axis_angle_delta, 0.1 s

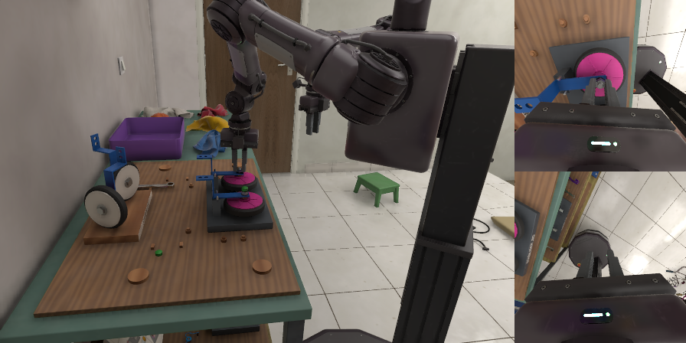R 335 -261 184, 0 0 -100, -28 -96 0, 26. L 476 -13 103, 0 0 -100, -90 -43 0, 16. Base. Camera -51 848 531, 43 -81 -40, -88 -48 2

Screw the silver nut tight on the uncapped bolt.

right position: 0.0 0.0 0.0
left position: 0.0 0.0 0.0; rotation: 0.00 0.00 -1.00 26.5; gripper: 0.0
base: 0.0 0.0 0.0
